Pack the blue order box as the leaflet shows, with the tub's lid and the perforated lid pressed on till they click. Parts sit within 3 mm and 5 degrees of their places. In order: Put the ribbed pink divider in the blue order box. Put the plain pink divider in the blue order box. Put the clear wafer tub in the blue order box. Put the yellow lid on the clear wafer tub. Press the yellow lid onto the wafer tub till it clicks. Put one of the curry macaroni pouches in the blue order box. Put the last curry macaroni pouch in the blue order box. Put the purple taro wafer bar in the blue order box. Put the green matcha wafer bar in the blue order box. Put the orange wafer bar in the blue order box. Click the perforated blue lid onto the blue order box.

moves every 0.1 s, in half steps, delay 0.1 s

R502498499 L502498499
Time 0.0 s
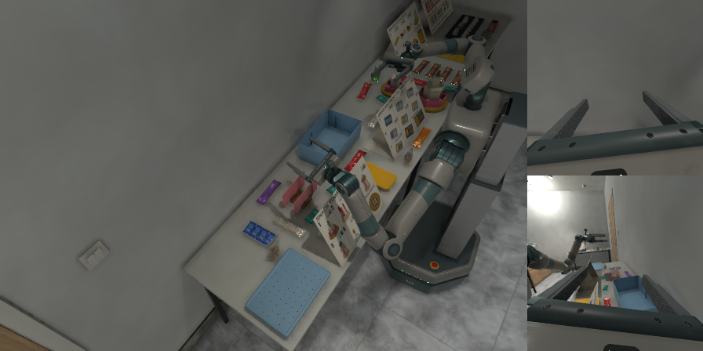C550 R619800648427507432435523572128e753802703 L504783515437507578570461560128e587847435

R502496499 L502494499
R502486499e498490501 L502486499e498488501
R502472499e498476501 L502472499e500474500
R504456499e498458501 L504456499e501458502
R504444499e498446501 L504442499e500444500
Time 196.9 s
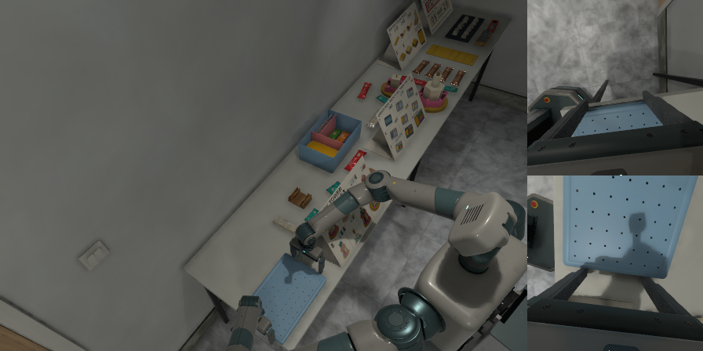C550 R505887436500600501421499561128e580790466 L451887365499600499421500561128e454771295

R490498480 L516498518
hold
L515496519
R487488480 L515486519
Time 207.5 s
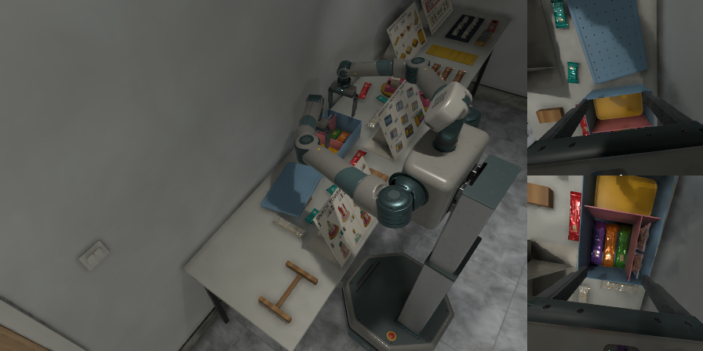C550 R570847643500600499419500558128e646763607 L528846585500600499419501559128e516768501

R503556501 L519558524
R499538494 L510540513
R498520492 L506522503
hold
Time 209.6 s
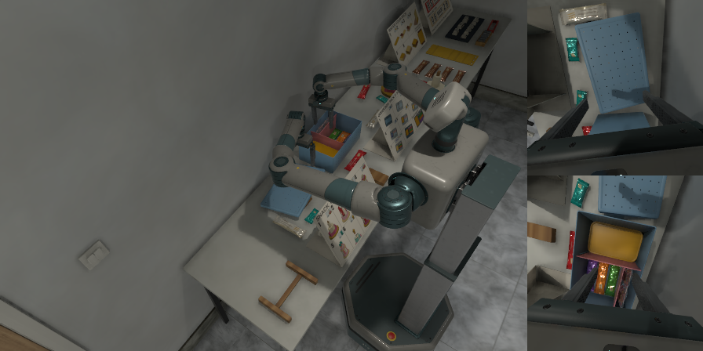C550 R539844613508600496415509552080e619763601 L505846554505600497416506554128e488769475

R378502375496494493500 L391504346494496494500
R387514383496494493500 L392504348494496494500
R410530407 L396510350494496494500
R437540433498496497500 L398518354494494494500
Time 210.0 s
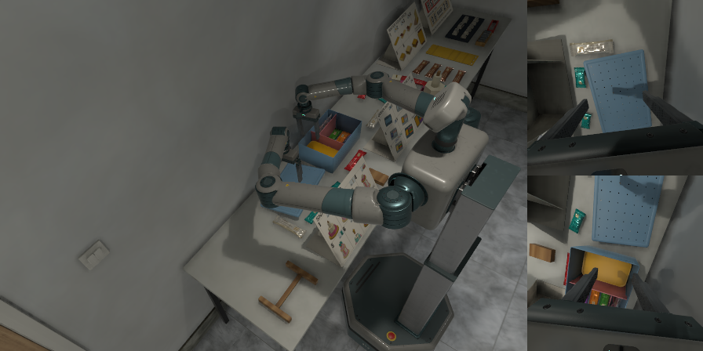C550 R520845595512599494414514549080e598765590 L488847530508600494415510552128e476769452

R468536461 L410544370494494494500
R486524480 L425570391494494494500
L450586423
L470582453496496498500
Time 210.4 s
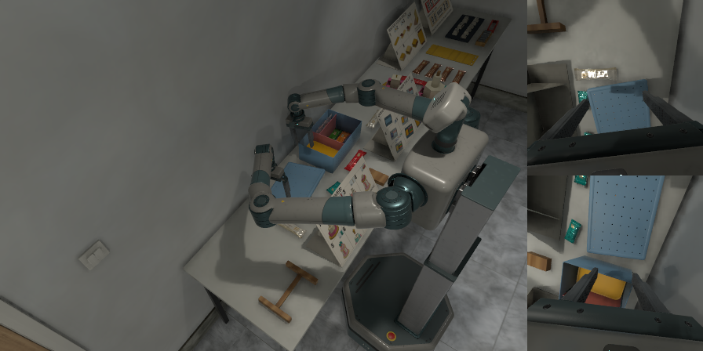C550 R513850588514599493414515548080e588768582 L474854511512599492414514549128e471771433

L489562477497498499500
hold
hold
L502502499
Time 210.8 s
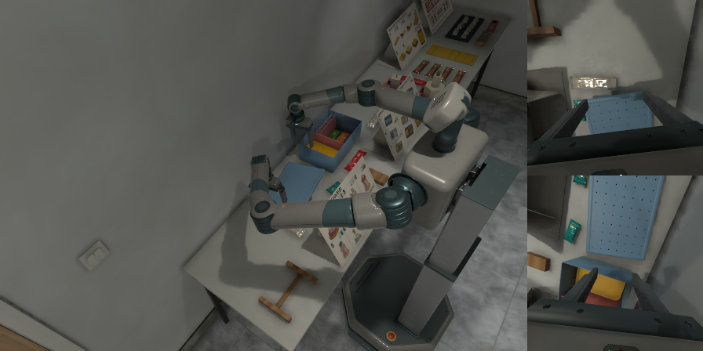C550 R513851588514599494414515548080e588769582 L471864506513599491414516548128e472776430

hold
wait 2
R506518499 L504508500
R510538497 L508520498
R513558495 L510532497498500501500
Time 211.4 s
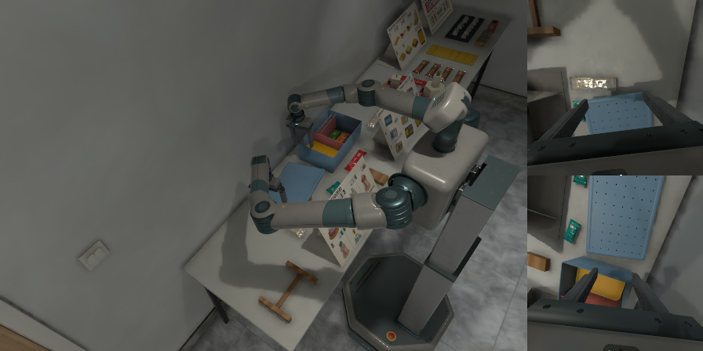C550 R513851588514599494414515548080e588769582 L471864506513599491413516548128e472777430

R514568492 L510540497
R512572493500498500500 L510542497
R514574492 L510544497
R514574492 L509544495
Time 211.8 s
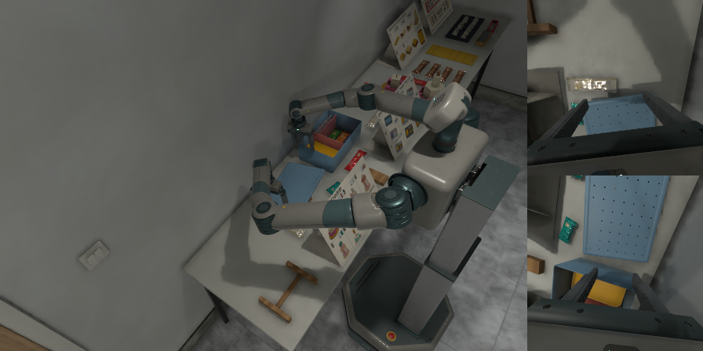C550 R515861587514599493414515548080e588774580 L472870506513599490413516547128e473780431

R514572492500500500500 L509544495
R514574492 L509544495
R514572492 L509542495
R514572492 L509538495e507516512
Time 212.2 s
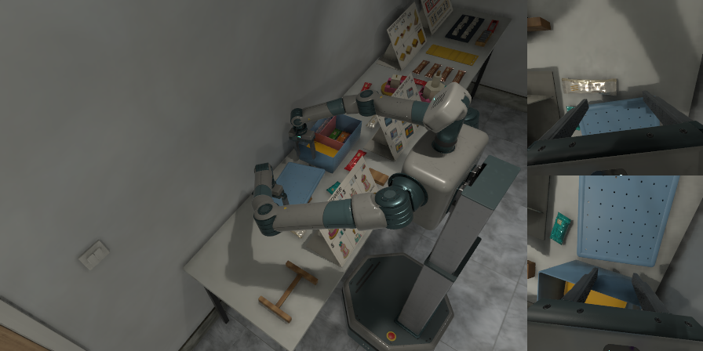C550 R516872586514599493413516547080e588781578 L473877505513599490413516547128e474784431

R512566493 L507532496
R512558493 L505526497
R509546495 L505520497
R506528494498500501500 L504514500
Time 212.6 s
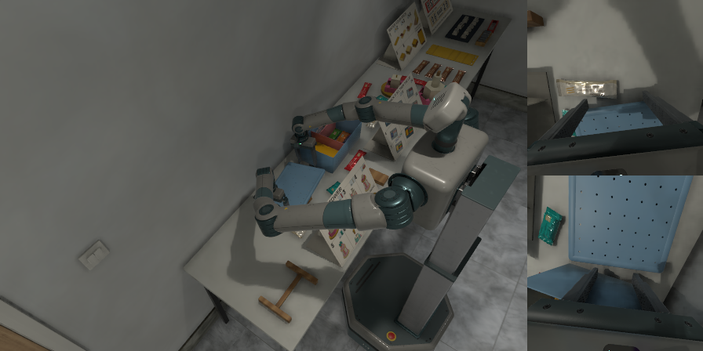C550 R518883585514599493413516547080e587787574 L474883505513599490413516547128e475786432

R503514494 L506506503
R500504493497500502500 L506502506
R499500491495502503500 L506498506
L505498504
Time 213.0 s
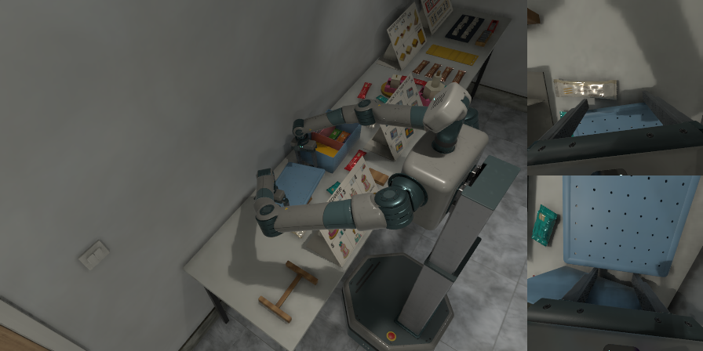C550 R518887584514599492413516547080e587789573 L474885505513599490413516548128e475787432

hold
hold
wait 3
R505496497
hold
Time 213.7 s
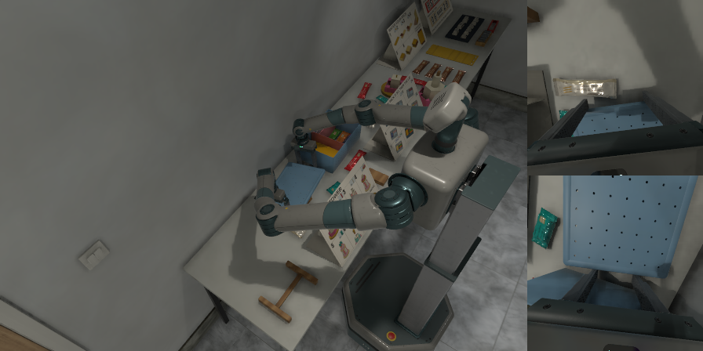C550 R517887584513599490414516548080e587789573 L474885505513599490413516547128e475787433

hold
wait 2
R504498495 L505498501
R501496490 L509498507
R498496485 L512498512
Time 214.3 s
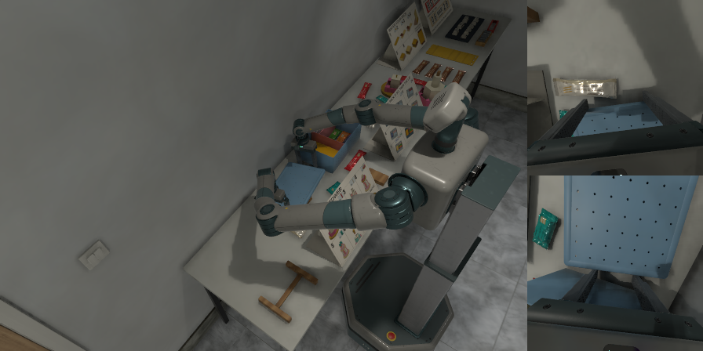C550 R518887583513599490414516548080e587789573 L474885505513599490413516547128e475787433

R493496481 L512498516
R491498477 L514498520
R489498474 L516498523
R488498472
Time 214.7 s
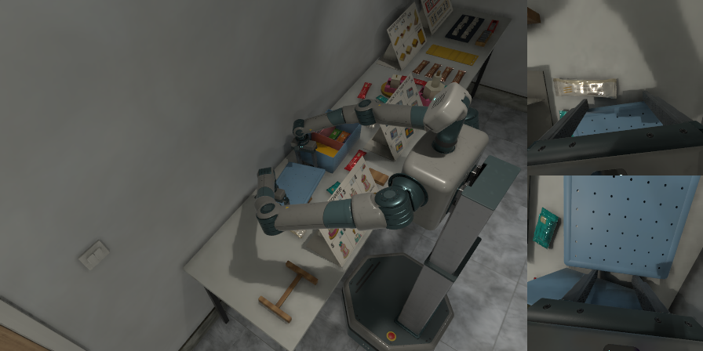C550 R518887583514599492414516548080e587789573 L474885506512599489414516548128e476787434

L517498525
hold
R486498471
R485492470 L519494524
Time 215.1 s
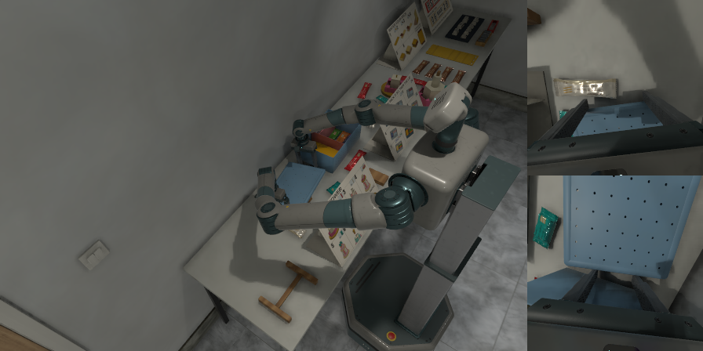C550 R518887583515599493414516548080e587789573 L474885506511599488414516548128e476787435

R485482470496500505500 L518484522
R487468466497502506500 L514470524506500499500
R484452465 L509454523509502499500
R486432460499504510500 L507434524510504501500
R486416457500506512500 L506418522511504503500
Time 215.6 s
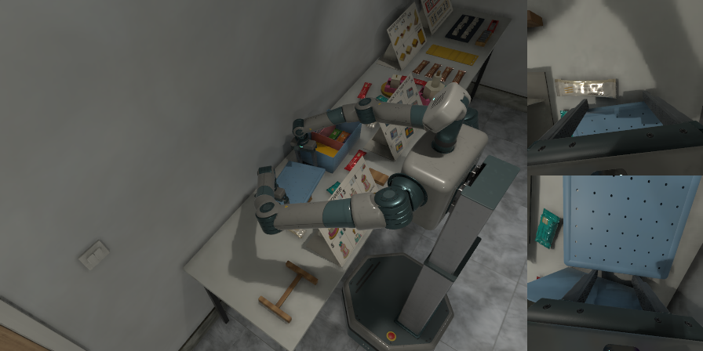C550 R518884583514599494414516548080e588787575 L474883506511599488414515548128e475786434

R490404455501508513500 L503410521514506504500
R493398453502510515500 L501402525515508505500
R494394455502510515500 L498398529515510505500
R495392459501510513500 L504398530515508505500
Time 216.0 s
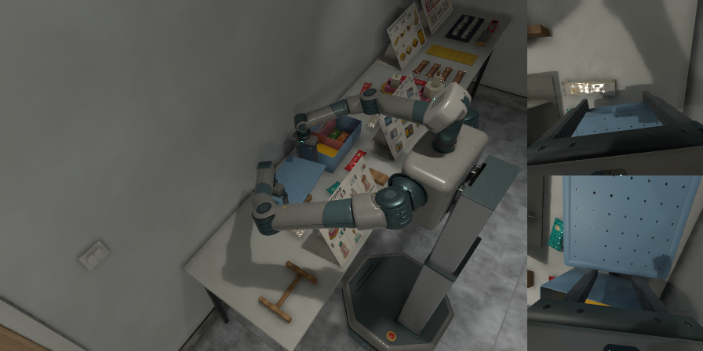C550 R518872581510599497415510552080e594780583 L471871505506599491415510552128e472779429

R495394464499508514500 L506398534514508504500
R495396468498506513500 L510398533513506502500
R498400469498506513500 L513402534513506502500
R495404473499504510500 L515404533510504501500
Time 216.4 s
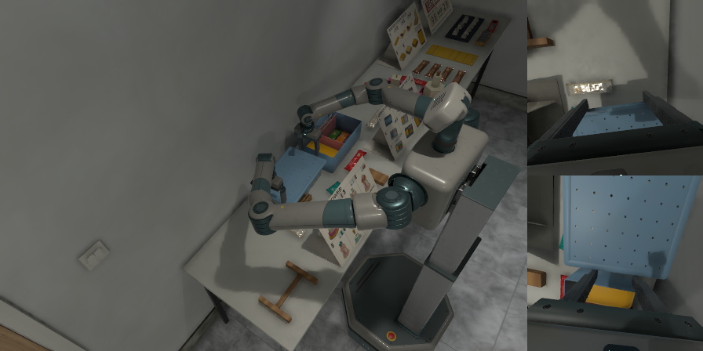C550 R520857580505600501418504557080e600772589 L469857506501600495418504557128e470772426

R497422472499504510500 L516424532510504501500
R493448472 L517448529
hold
hold
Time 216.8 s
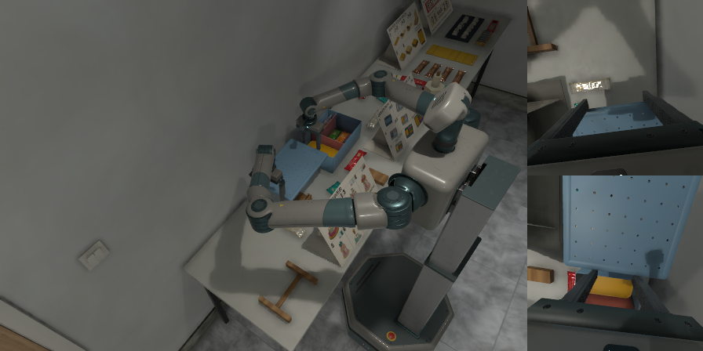C550 R521845579503600503419500559080e603765593 L468845508498600497419500559128e469766425

hold
hold
hold
R484494472 B500498500
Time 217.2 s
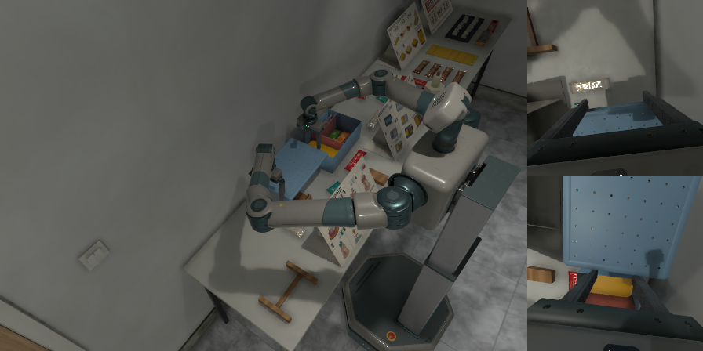C550 R521844579503600503420500560080e603765593 L468845508498600497420500560128e469766425

B501491500
B502480500
B503469500
R491496480492498507500 B504459499
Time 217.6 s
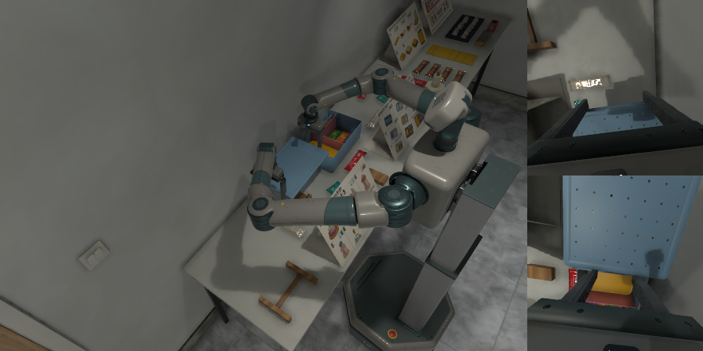C550 R524844583503600504420500559080e605765596 L470845511498600497420500559128e471766428

B505450499
B505443499
B506437500
B506433499
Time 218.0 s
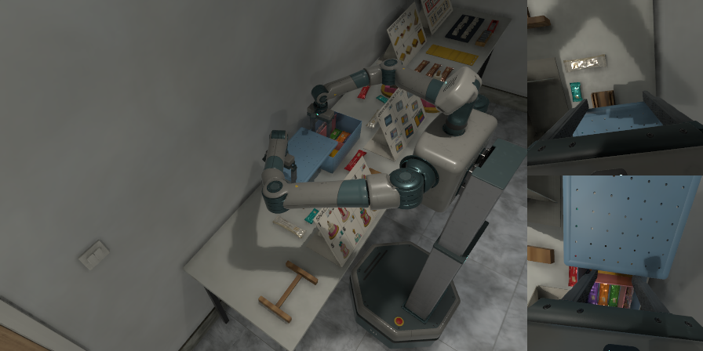C550 R538844601503600503420500560080e618765612 L484844529498600497420500560128e483766444

B507430499
B507429499
B507429499
B506431499
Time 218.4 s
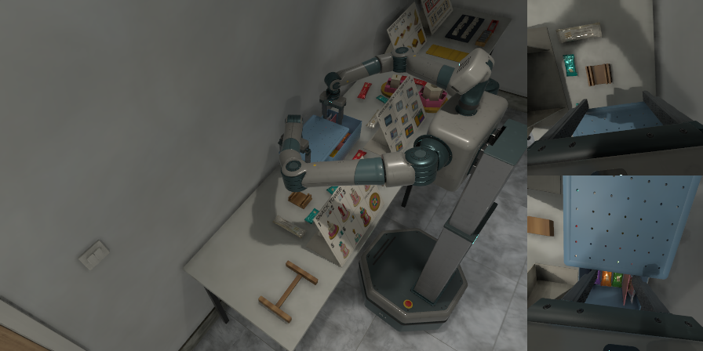C550 R556844624503600503420500560080e635765634 L502844552498600497420500560128e500766467

B506435499
R484494470 B505441499
L518494519 B505448499
B504456499
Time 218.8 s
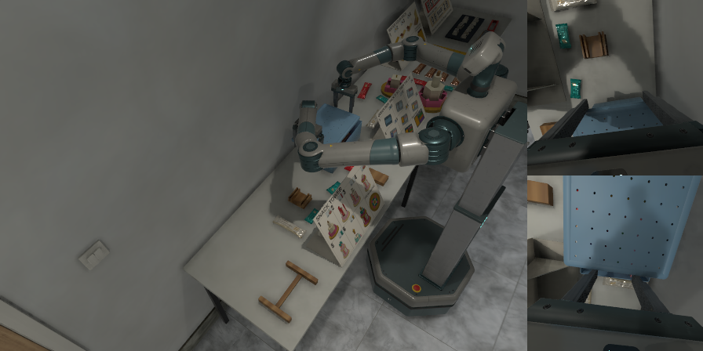C550 R572844645502600502420500560080e652765655 L519844574498600497420500560128e517766488

B503465500
B502476500
B501487500
hold
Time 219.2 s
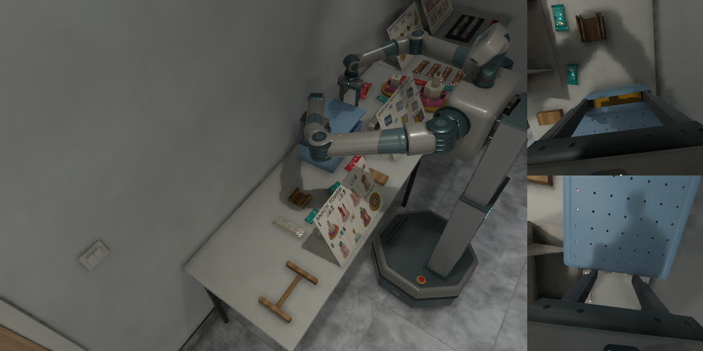C550 R581844656502600502420500560080e662765667 L527844584498600497420500560128e526766500

hold
hold
hold
hold
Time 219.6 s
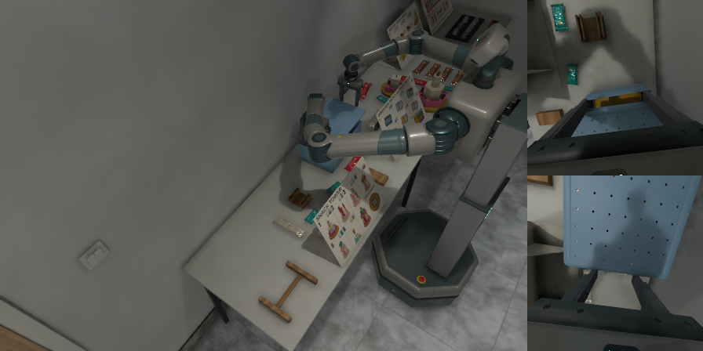C550 R580844655503600503420500560080e662765668 L526845583498600497420500560128e527766501

hold
hold
hold
hold
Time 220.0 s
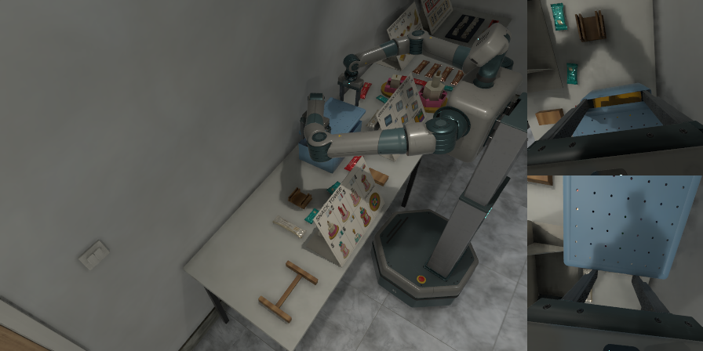C550 R581844655503600503420500560080e663765668 L527845584498600497420500560128e527766501

R484502470 L517500520
R478516471494496506500 L515512517507498496500
R476528468 L513526511507496496500
R472538465 L511536510
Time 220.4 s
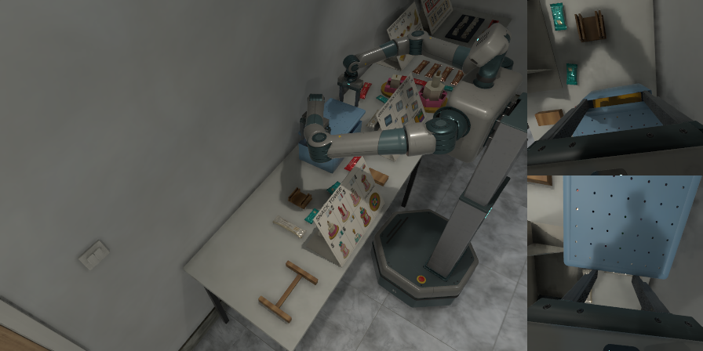C550 R580846655502600503420500560080e662765668 L526846584498600497420500560128e527766501

R474542464494496506500 L512538509505496497500
R475542466494496506500 L511538510
R479538468 L513534513
R483532471 L515530517
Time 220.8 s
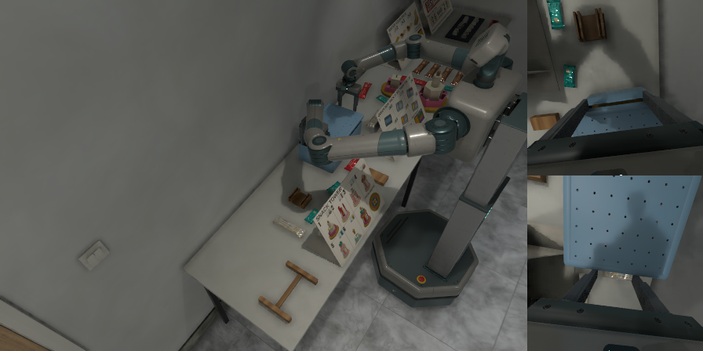C550 R578853654502600502419501559080e660769666 L525853582498600497419500559128e527770500

R485522472 L516520519
L518510519
R485502474
L518496522
